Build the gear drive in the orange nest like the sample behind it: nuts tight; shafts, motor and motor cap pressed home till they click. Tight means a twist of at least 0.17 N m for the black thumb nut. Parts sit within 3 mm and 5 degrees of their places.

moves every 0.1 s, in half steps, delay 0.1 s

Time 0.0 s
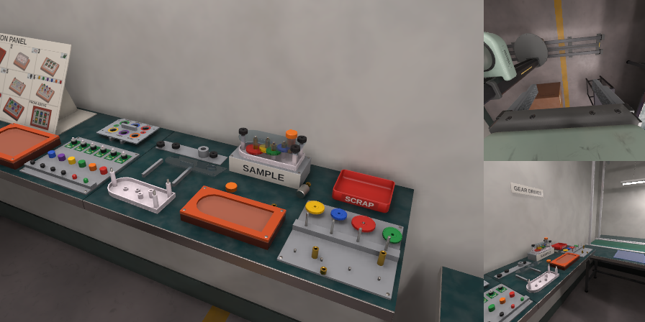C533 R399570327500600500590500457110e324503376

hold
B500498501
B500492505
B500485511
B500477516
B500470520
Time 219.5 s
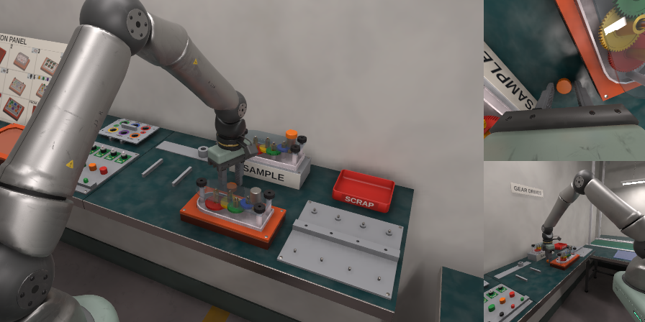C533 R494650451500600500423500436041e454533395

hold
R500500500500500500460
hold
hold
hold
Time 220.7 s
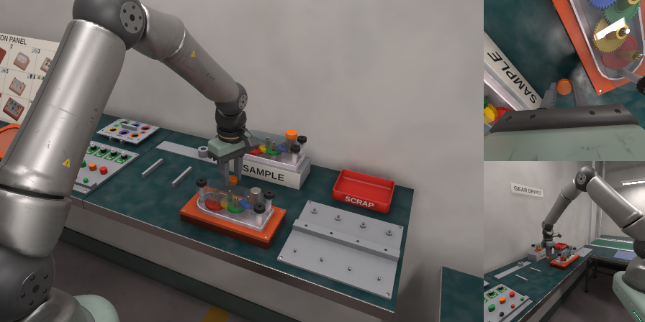C533 R495638449500600500423500436030e452527390

R524412439500502500500
R531432419
R535450406
R541468397
R540480399
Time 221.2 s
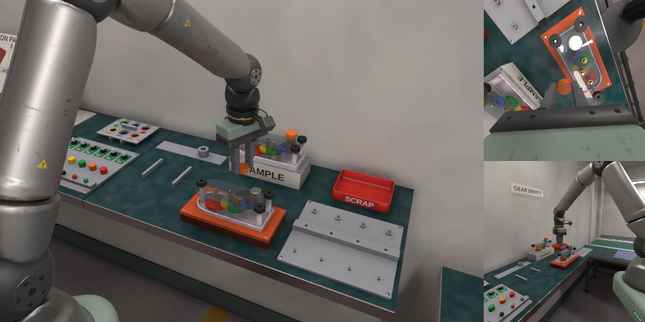C533 R504621426500600501423500437030e450514371

R531490419
R521498444
R511502473
hold
R500500500
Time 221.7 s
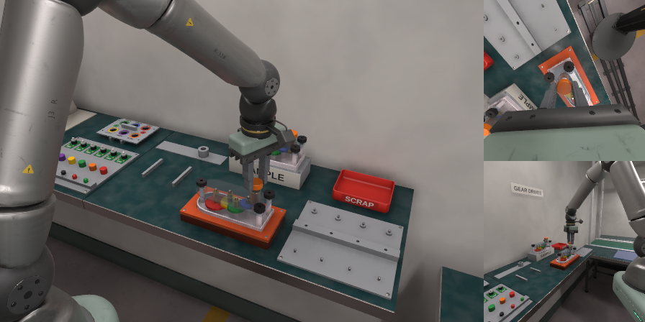C533 R509620413500600500423500437030e450511365

hold
hold
R499508502
R499516502498500499500
R500516500
R500514500
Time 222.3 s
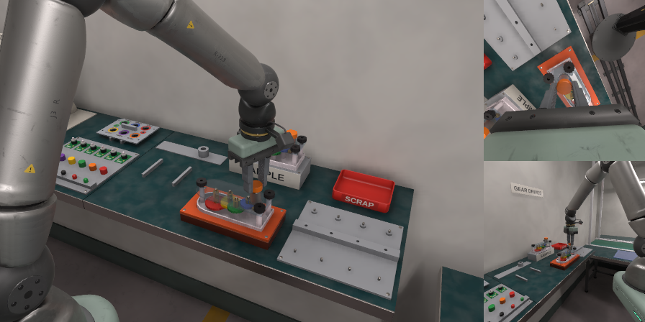C533 R508622413500600499423500437030e451512367

R501512498
R500510500
R500512500
R498518499
R498518499
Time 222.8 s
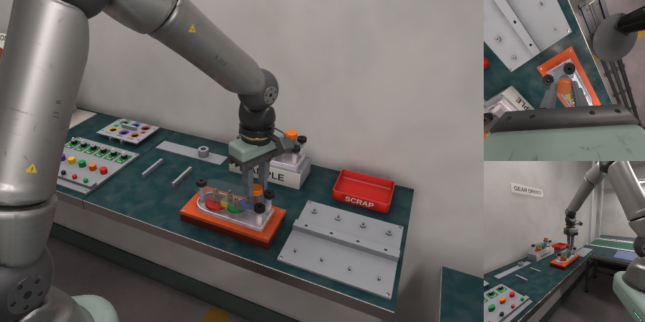C533 R509624413501600500423500437030e451512367

R498518499
hold
hold
R498510499
R500502500499500502510
R500500500499500502506
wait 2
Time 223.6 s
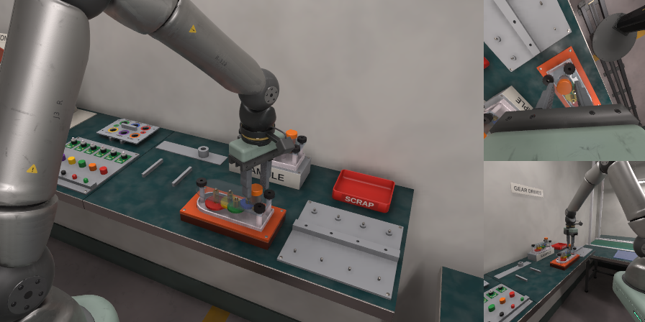C533 R509624413500600499423499437036e451513367

R500496500
R500486500
R500476500
R500482500
hold
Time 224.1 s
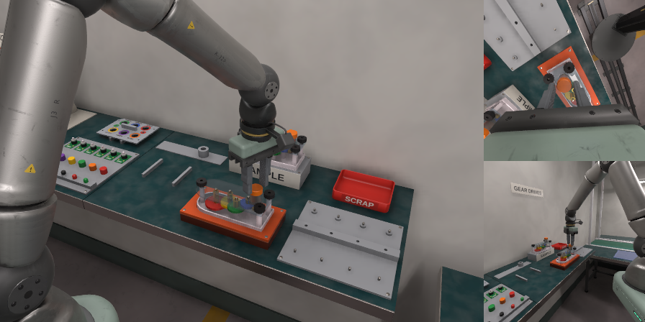C533 R509621413500600499423500437036e450512366

hold
R502500501502500501476
hold
R500500500
hold
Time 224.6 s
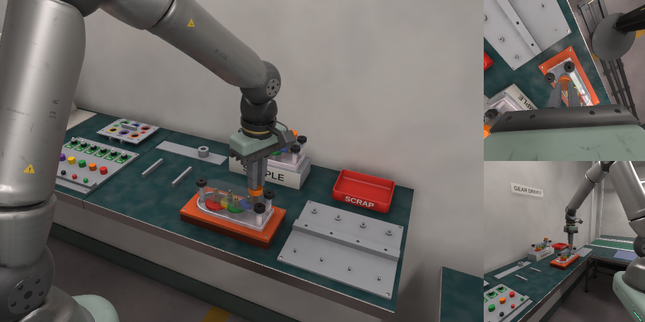C533 R509620413499600500423500437012e450512366

hold
R500504500
R500508500
R500514500
R498518499
R498522499
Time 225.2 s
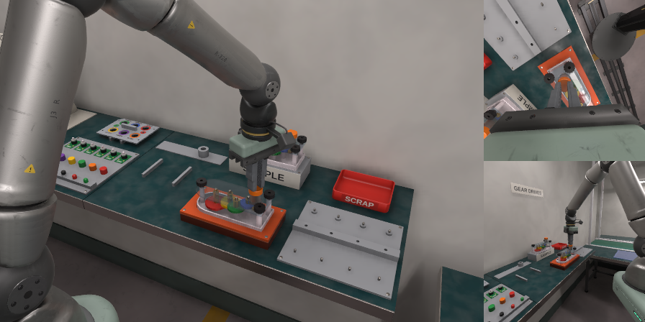C533 R509621413500600500423500437012e451512366

R498524499
R498526499
hold
hold
R498502499
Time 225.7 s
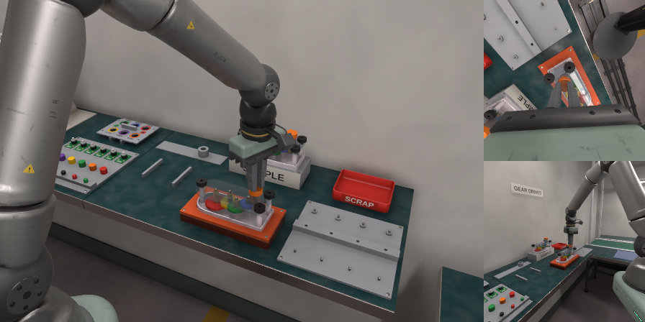C533 R509622413500600501423500437012e451512366

R498478499498500499540
R499442497500500500540
R496414495500500500538
R490408490
R482412483
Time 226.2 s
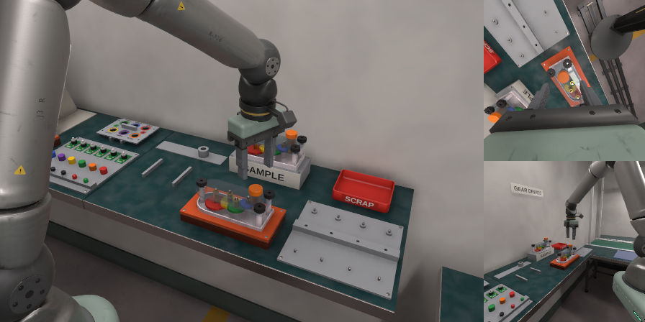C533 R507605412500600500423500437061e445508359

R479442478
R479472478
R486492488
R496498495
R500500500
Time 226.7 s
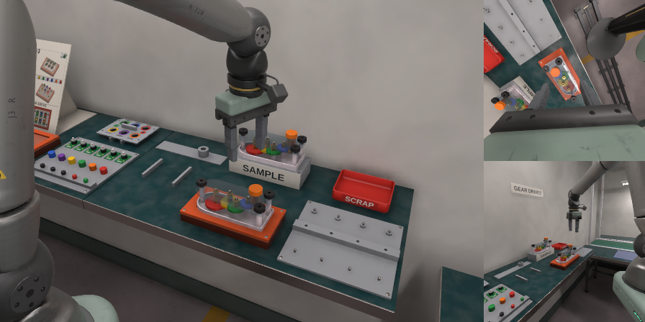C533 R503597408500600500423500437061e440505352

hold
hold
hold
hold
hold
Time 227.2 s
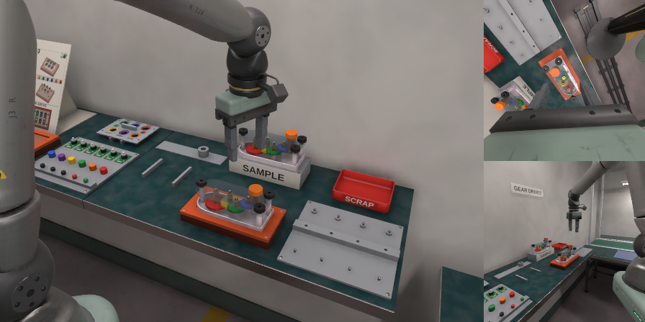C533 R503597408500600500423500437061e440505352

hold
hold
hold
hold
hold
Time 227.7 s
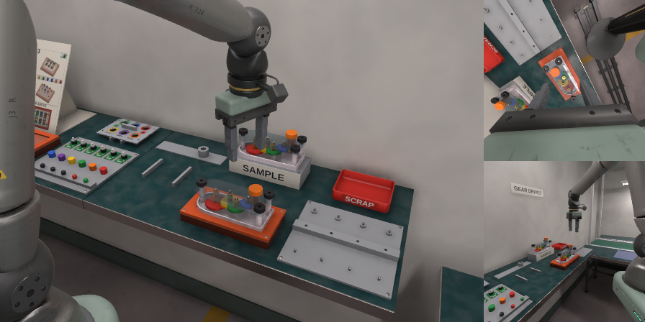C533 R503597408500600500423500437061e440505352

done
